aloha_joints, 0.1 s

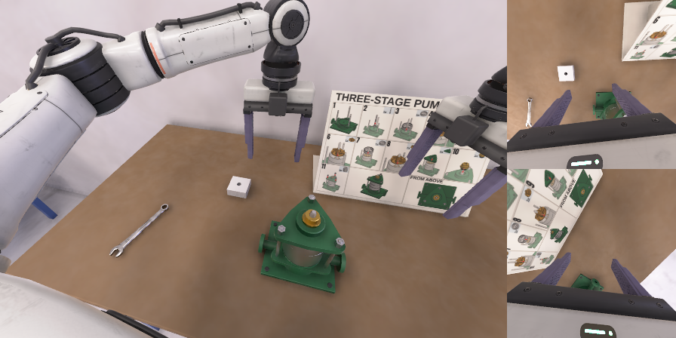R joints 118 33 -114 82 -65 86 100, 522 -201 179, 0 1 -100, -84 -55 0, 100. L joints 101 24 -86 78 98 -100 -111, 521 120 180, 0 0 -100, 24 -97 0, 100. Torso joints 356. Base. Head 21 43. Camera 148 30 481, 69 26 -68, 36 -93 0
[1.755, 0.426, -1.504, 1.368, 1.709, -1.741, -1.937, 0.78, 2.066, 0.575, -1.994, 1.435, -1.141, 1.497, 1.745, 0.78, 0.356, 0.000, 0.000, 0.000, 0.366, 0.743]

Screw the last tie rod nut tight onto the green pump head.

[1.755, 0.422, -1.504, 1.360, 1.708, -1.741, -1.941, 0.78, 2.066, 0.575, -1.994, 1.435, -1.141, 1.497, 1.744, 0.78, 0.356, 0.000, 0.000, 0.000, 0.365, 0.743]
